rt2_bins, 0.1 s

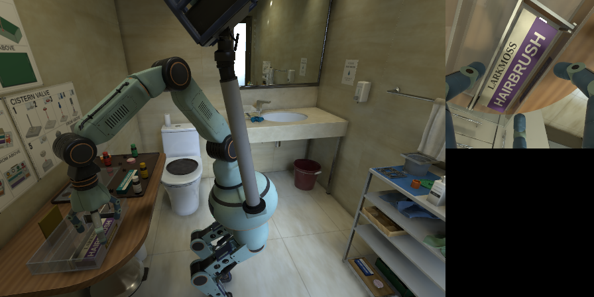R 375 323 60, 2 -1 -100, -100 6 -2, 92, tips 0 -54 147, 46 27 147, -46 27 146. Base. Camera 72 838 516, -11 -90 -41, -99 13 -2

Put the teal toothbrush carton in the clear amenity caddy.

0 128 128 133 128 128 127 90 128 128 128 128 128 128 128 128 128 128 128 128
